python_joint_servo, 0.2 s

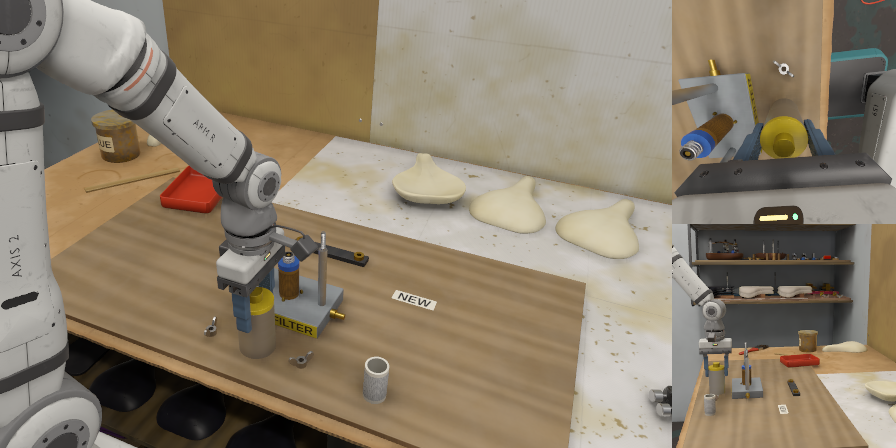R joints 13 4 135 0 40 -102, 387 -77 84, 0 0 -100, -100 2 0, 56. Torso joints 348. Base. Camera -180 -424 657, 79 31 -54, 38 -92 3
arm.servo_j([0.230, 0.071, 2.362, -0.001, 0.705, -1.785])
arm.gripper.move(0.056)
torso.move(0.348)
base.move(0.000, 0.000, 0.000)

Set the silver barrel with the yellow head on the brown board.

arm.servo_j([0.229, 0.075, 2.363, -0.002, 0.701, -1.784])
arm.gripper.move(0.047)
